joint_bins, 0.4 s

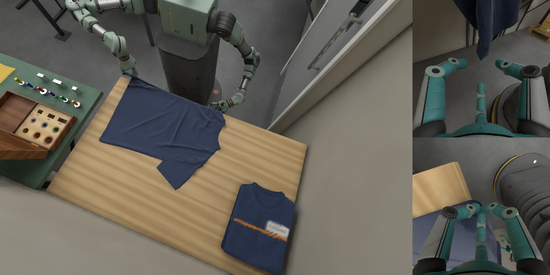R joints 98 55 -103 131 -121 98 91, 370 -240 829, 0 0 -100, -71 71 0, 0, tips 0 -10 145, 6 4 143, -5 3 143. L joints -28 33 3 97 -74 48 -163, 337 266 602, 67 -67 -31, -40 -68 61, 58, tips 0 38 146, 32 -19 147, -32 -19 147. Torso joints 255. Base. Camera 922 414 1822, -32 -8 -94, -36 93 4

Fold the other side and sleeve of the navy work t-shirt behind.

128 128 128 128 128 128 128 0 128 128 128 128 128 128 128 128 128 135 132 120 138 119 115 153 91 128 126 127 125 130 127 132 131 127 128 128 128 128
